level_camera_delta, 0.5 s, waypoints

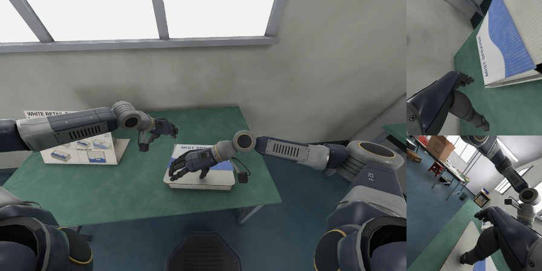R -55 467 217, -41 91 -6, -89 -42 -21, 96, tips 15 -8 123, 21 104 125, 4 107 125, -13 107 122, -28 104 102. L -189 484 415, -28 92 27, -89 -15 -42, 96, tips 15 12 123, 21 -104 125, 4 -106 125, -13 -107 122, -27 -102 103. Base. Head 0 48. Camera 1453, 0 75 67, 100 0 0

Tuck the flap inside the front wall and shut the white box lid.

R500545485501501498500t501501501i501502500m500500500r500500500l500500500 L556508533473466507500t499500500i500498500m500501501r500500500l499497498 B500500500
